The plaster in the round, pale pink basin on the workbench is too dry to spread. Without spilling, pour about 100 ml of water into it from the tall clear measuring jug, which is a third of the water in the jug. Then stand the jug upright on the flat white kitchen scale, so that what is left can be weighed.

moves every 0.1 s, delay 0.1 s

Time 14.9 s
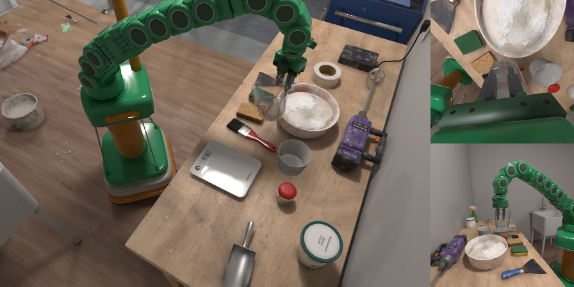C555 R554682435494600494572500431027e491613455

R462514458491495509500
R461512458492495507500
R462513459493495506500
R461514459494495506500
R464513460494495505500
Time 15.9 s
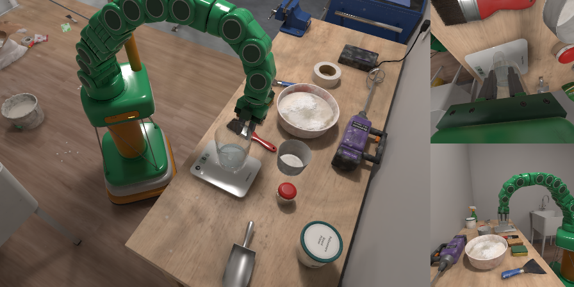C555 R521701398481594473582500443027e479612448

hold
R500499499
hold
hold
hold
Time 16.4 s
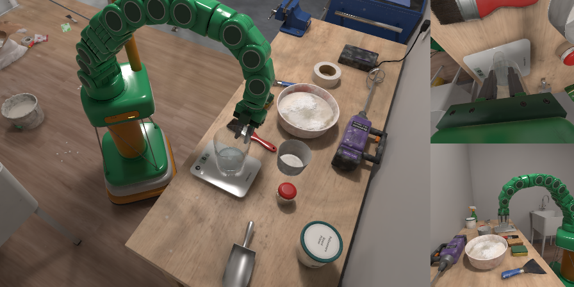C555 R521703398480594473582501443027e480612448

hold
R500499499
hold
hold
hold
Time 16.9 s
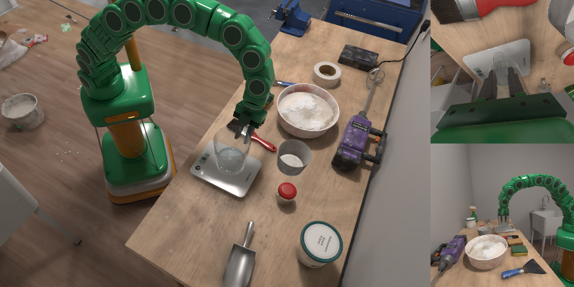C555 R521703398480594473582501443027e480612447

R500505499498500501500
R500511497
R500512497
R500510497
R500507498
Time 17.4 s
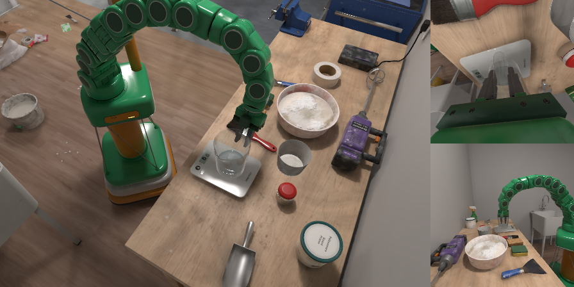C555 R521708397480594472582500443027e481615447

R500504499
R500502500
hold
hold
R499502500501500500520
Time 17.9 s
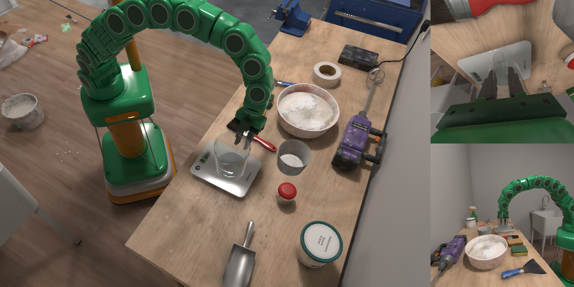C555 R521709396480594471582500443027e482616447

hold
R500501500500500500500
hold
R501493502500500500514
R503482505
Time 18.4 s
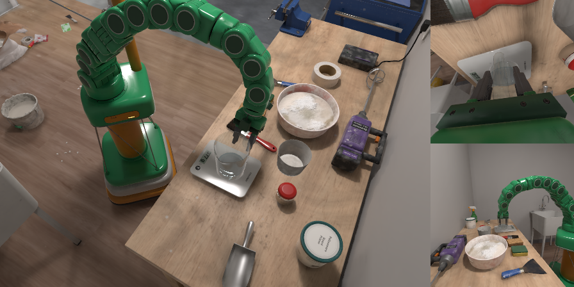C555 R521709396480594472582500443060e481616446

R506469509
R508458511
R507451511
R506448509
R505452507
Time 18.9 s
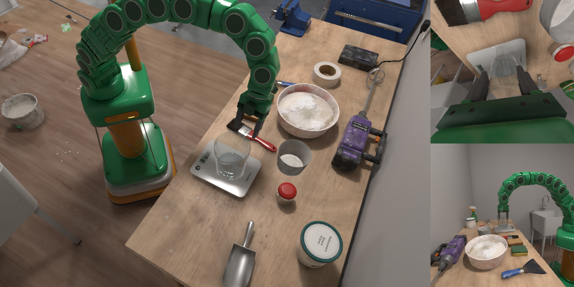C555 R525689401480594472582500443061e479607451

R503463505
R502476503
R500490501
R501497500
hold
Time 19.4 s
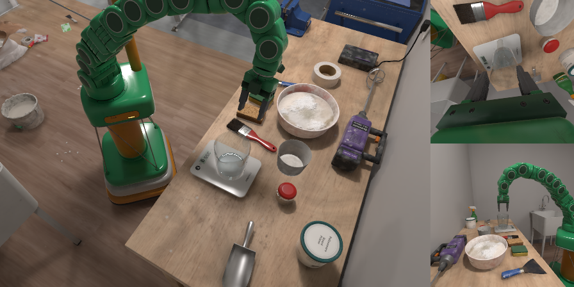C555 R526675403480594472582500443061e479604451

R500500500
hold
hold
hold
hold
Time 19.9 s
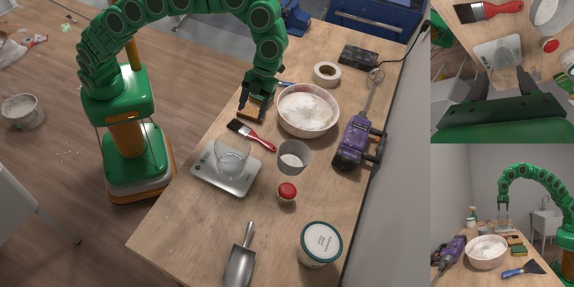C555 R526675403480594472582500443061e479604451

hold
hold
hold
hold
hold
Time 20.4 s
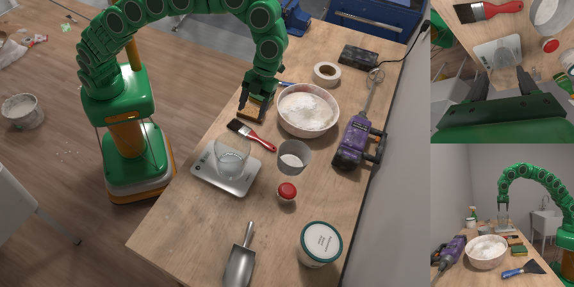C555 R526675403480594472582500443061e479604451

hold
hold
hold
hold
hold
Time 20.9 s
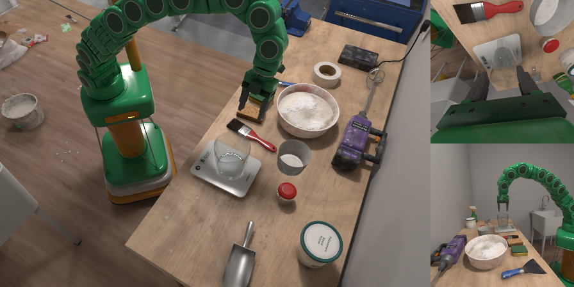C555 R526675403480594472582500443061e479604451

done
